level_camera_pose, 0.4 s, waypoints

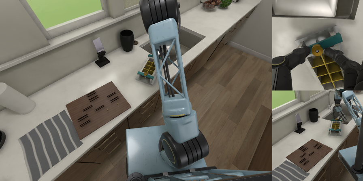R 179 658 832, -1 100 0, 67 1 -75, 34, tips 0 -30 176, 30 122 159, 0 27 178, -30 124 157. Camera 1675, 0 83 56, 100 0 0
R545665458499600500567501425034t500500500i500500500m500500500r500500500

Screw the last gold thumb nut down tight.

R545665459499600500566501425033t500502500i500503498m500499500
